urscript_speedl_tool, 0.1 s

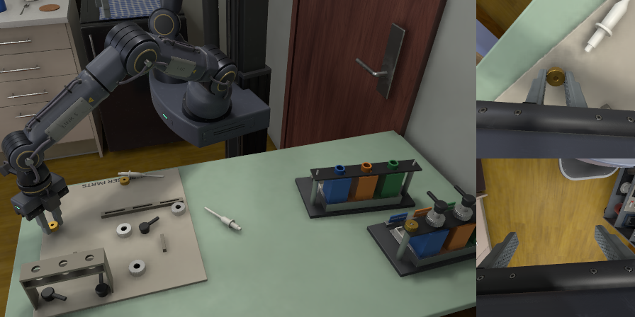R -462 470 1424, 0 100 0, 47 0 -88, 110. L -443 740 675, 0 100 0, 51 0 86, 25. Base. Camera 775, 0 62 78, 100 -1 0

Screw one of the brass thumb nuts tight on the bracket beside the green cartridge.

speedl(in_tool([0.000, 0.000, 0.000, 0.00, 0.00, 0.00]), a=5) # right
rq_move(0) # right
speedl(in_tool([-0.106, 0.077, -0.118, 0.01, 0.00, -0.17]), a=5) # left
rq_move(209) # left
set_base([0.000, 0.000, 0.00])
